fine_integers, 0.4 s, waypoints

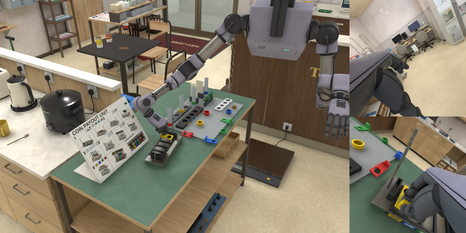R 352 -525 82, -13 -1 -99, -1 100 0, 4, tips 15 37 124, 21 56 126, 5 56 125, -12 43 56, -28 40 51. L 470 293 367, 34 -3 -94, -94 -3 -33, 96, tips 15 12 123, 26 -105 124, 5 -106 125, -16 -106 122, -40 -102 103. Base. Camera 1667 139 1116, -77 -34 -53, -39 92 -3
35222,-52544,8183,196,-30114,87,396,1533,3700,12407,2118,5587,12600,500,5605,12505,-1177,4273,5565,-2774,4015,5089,47044,29348,36699,-20721,20307,-3938,9600,1502,1197,12309,2592,-10543,12444,500,-10620,12530,-1612,-10633,12168,-3972,-10202,10318,0,0,0

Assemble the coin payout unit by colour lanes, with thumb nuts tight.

35299,-52693,7561,192,-30109,87,0,1937,6410,11202,1970,3751,11783,500,4397,11896,-1161,4235,5599,-2743,3981,5113,47043,29348,36702,-20720,20307,-3937,9600,1500,1194,12310,2592,-10540,12445,500,-10616,12531,-1612,-10633,12168,-3972,-10201,10319,-5,26,-3
